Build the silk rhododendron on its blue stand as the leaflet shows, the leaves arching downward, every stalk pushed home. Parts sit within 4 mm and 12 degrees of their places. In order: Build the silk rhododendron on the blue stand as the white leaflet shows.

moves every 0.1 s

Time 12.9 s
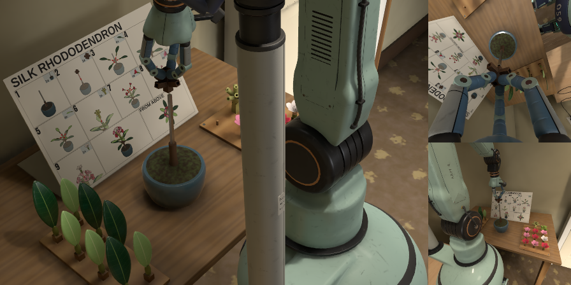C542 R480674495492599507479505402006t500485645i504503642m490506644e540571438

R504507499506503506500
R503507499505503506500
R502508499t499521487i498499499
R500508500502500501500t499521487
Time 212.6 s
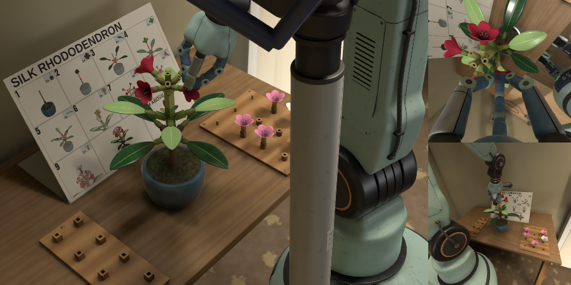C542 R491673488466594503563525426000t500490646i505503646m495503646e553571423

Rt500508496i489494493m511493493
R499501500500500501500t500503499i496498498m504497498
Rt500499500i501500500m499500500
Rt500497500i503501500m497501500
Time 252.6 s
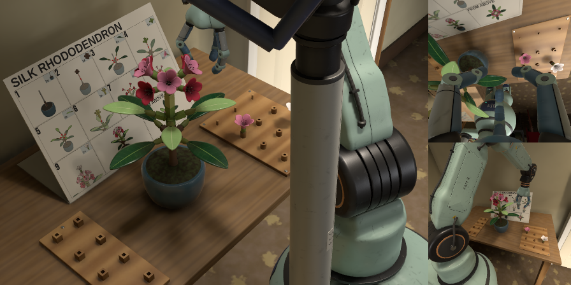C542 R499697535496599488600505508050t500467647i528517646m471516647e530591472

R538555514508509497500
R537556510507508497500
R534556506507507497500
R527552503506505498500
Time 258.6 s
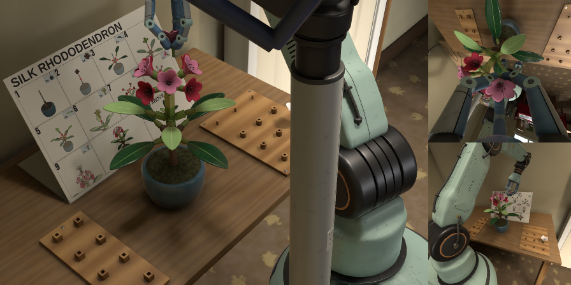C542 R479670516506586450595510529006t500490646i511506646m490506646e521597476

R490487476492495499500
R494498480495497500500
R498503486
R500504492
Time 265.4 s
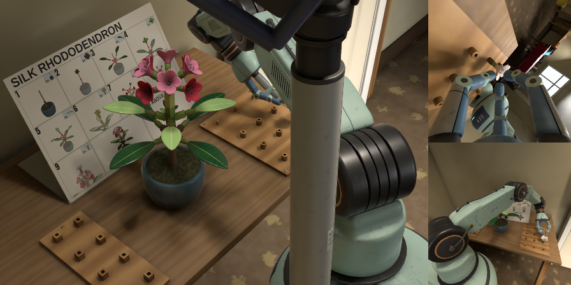C542 R542735557572561467556421475018t500483647i514509647m485509647e522652508

hold
hold
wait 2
R506504497500499500500
R511508494500498500500
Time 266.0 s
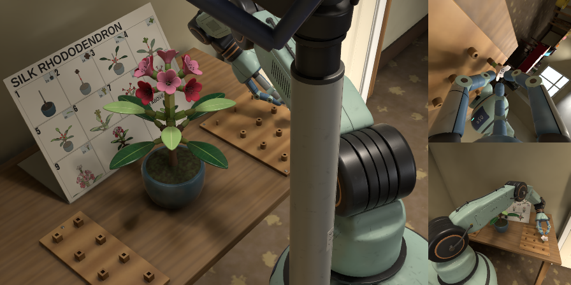C542 R542735557572561467556421475018t500483647i514509647m485509647e522651507

R511509494
R507508496
hold
hold
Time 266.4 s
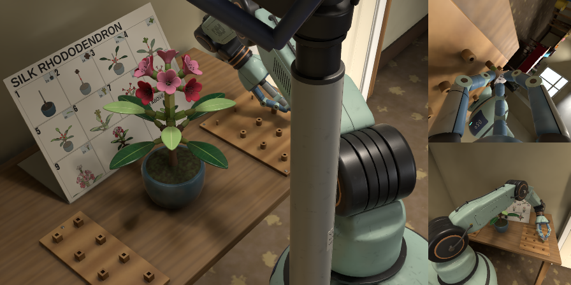C542 R546739554572561468556421476018t500483647i514509647m485509647e523649508

Rt500506500i496496500m505497500
hold
Rt500506500i495496500m505497500
Rt500501499i495496499m505496499
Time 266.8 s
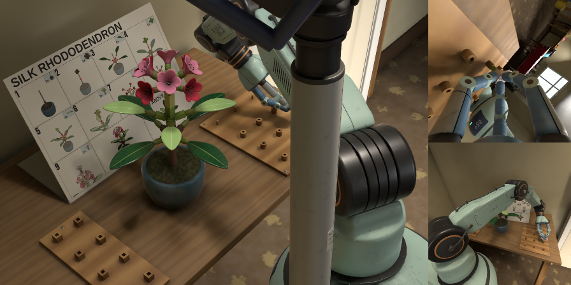C542 R546739554572561468556421476008t500488647i510507647m490507647e523649508

Ri495496499m505496499
Ri495497499
Rt500501500i499499500m501499500
Rt500506498i495497497m505497497
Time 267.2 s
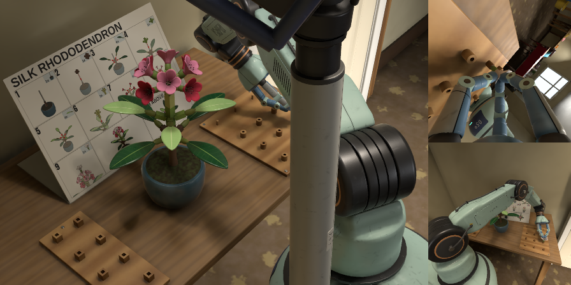C542 R546739554572561468556421476003t500487647i507504647m493504647e523649508

Rt500509496i491495494m509495494
Rt500511495i488493492m512493492
hold
hold
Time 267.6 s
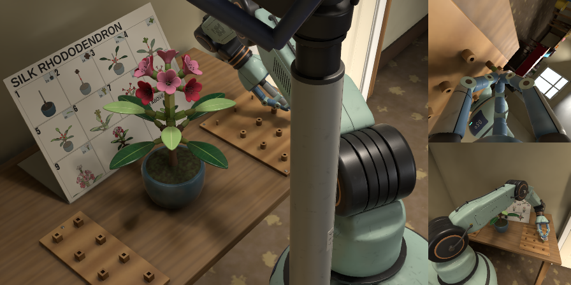C542 R546739554572561468556421476000t500490646i506503646m494504646e523649508

R500493500
R500486500
R499482500499499500500
R497479499
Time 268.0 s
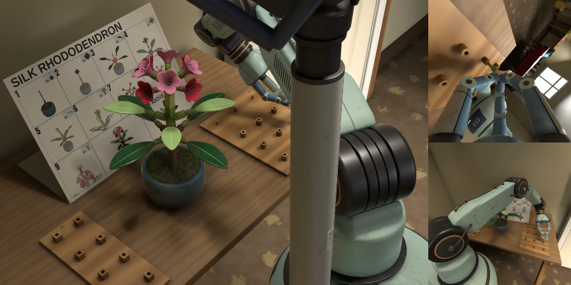C542 R546734555573561468557421477000t500490646i506503646m494504646e523645507

R486470495499496500500
R475460490499493501500
R465453484499490501500
R461452479499488501500
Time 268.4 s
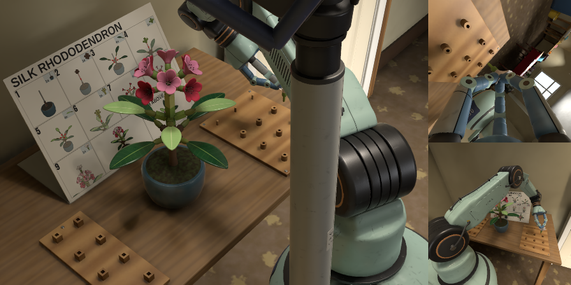C542 R536718551575562475560421483000t500490646i506503646m494504646e518630500

R460451475498487501500
R460451471498486502500
R462453468499486502500
R464453466499485502500
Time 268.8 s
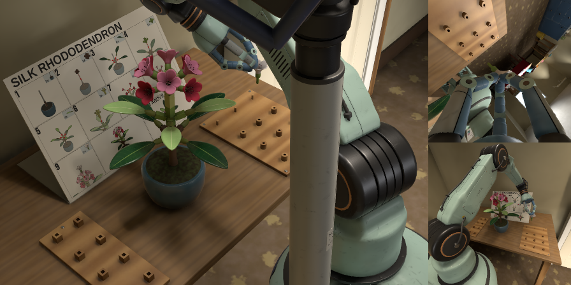C542 R519697539577564491564423498000t500490646i506503646m494504646e512610483

R466453465499484502500
R467453465500484502500
R468452465501482502500
R468452466502481503500
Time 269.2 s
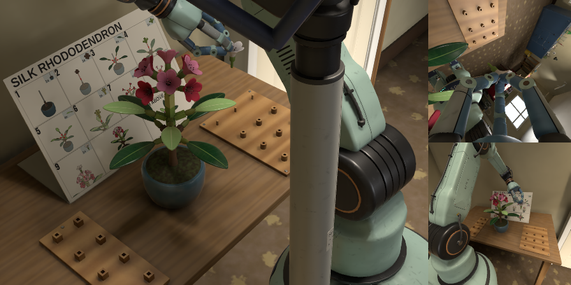C542 R505676524574566512565425514000t500490646i506503646m494504646e513593463

R467453466503480503500
R466456466503478503500
R464461464502476501500
R465469462501476499500
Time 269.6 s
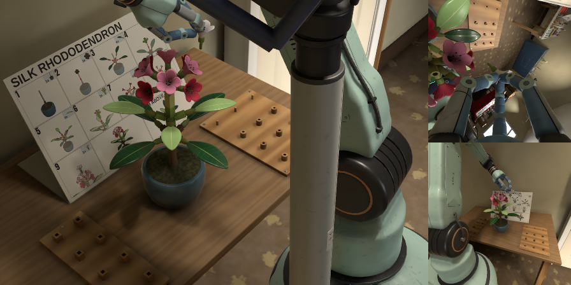C542 R491659512564568535561427530000t500490646i506503646m494504646e520582445

R470482465500479498500
R475492468499482497500
R481506475499486497500
R487516481499490497500
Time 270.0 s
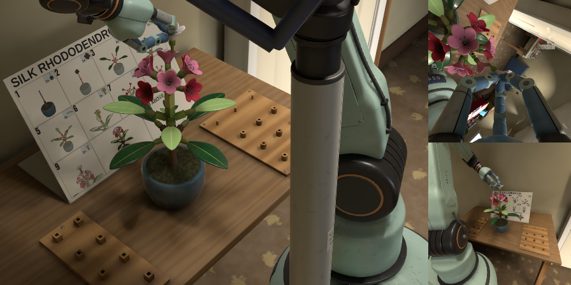C542 R478653496552565555545424547000t500490646i506503646m494504646e522579436

R493518489499494498500
R498513497500498500500
R500506500
R500502500
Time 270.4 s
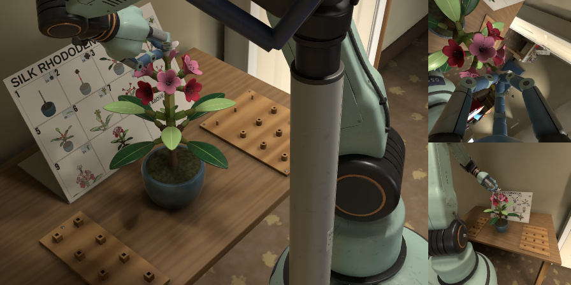C542 R476658493550565557541424550000t500490646i506503646m494504646e520580436

hold
hold
hold
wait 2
R500504500501500499500
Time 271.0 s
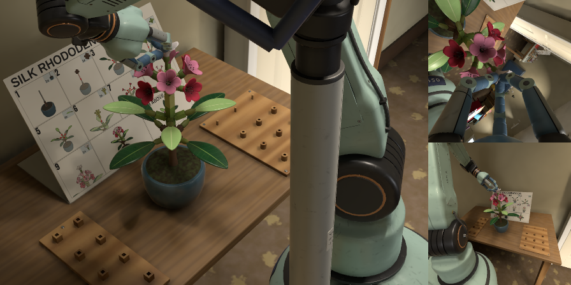C542 R476659493550565557542424550000t500490646i506503646m494504646e520580436

R500508500503500499500
R499510500
R500509499
hold
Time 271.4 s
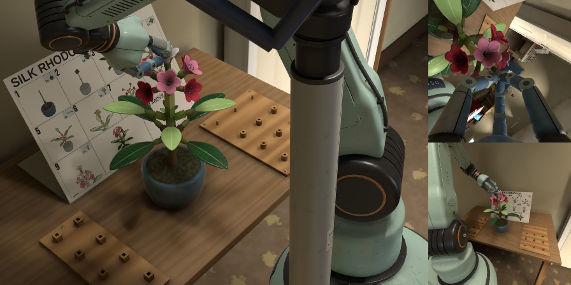C542 R476662493551563559541422548000t500490646i506503646m494504646e518581436

R500501500
hold
hold
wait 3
R499504500501501498500
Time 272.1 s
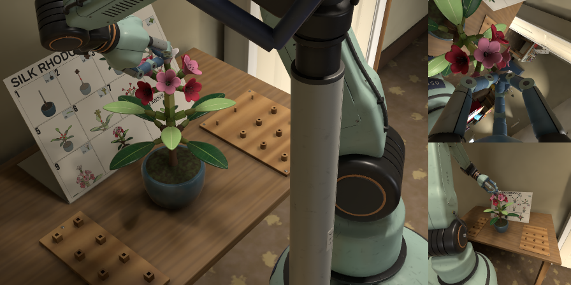C542 R476662493551563559541422548000t500490646i506503646m494504646e518581436

R498508499502501497500
R498509500
R499508500
hold
